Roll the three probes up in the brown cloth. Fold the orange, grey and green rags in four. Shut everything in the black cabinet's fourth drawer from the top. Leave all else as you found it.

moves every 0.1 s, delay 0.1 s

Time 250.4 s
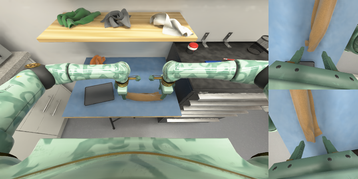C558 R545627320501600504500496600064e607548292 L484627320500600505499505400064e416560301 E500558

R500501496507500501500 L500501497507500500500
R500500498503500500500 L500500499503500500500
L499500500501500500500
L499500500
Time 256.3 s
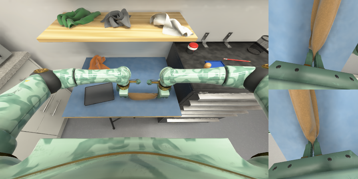C558 R543635320500600501500499600006e604554292 L485635321500600501500501400007e418565299 E500558

R500485508503501500500 L500484507503500500500
R500489511505500500500 L500489509505500500500
R500493515506500500500 L500493513506500500500
R500494518507500500500 L500495517507500500500
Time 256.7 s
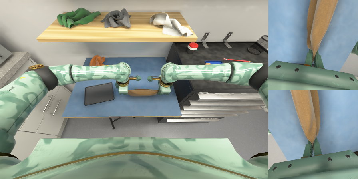C558 R543630324500600507500493600006e605551292 L485630325500600507500507400007e417561301 E500558

R500495521507500500500 L500496521507500500500
R500496523507500500500 L500496523507500500500
R499497524507500500500 L500496525507500500500
R499497524507500500500 L500497525507500499500
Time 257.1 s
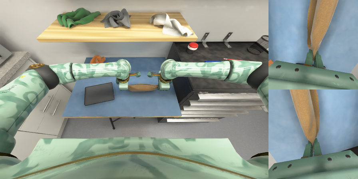C558 R543628334500599517500483599006e604551293 L485628334500599517500517401007e418561301 E500558

R500498523507500500500 L500498524507500499500
R500499522507500500500 L500499522507500500500
R500499521506500500500 L500499520506500500500
R500499520505500500500 L500499520506500500500
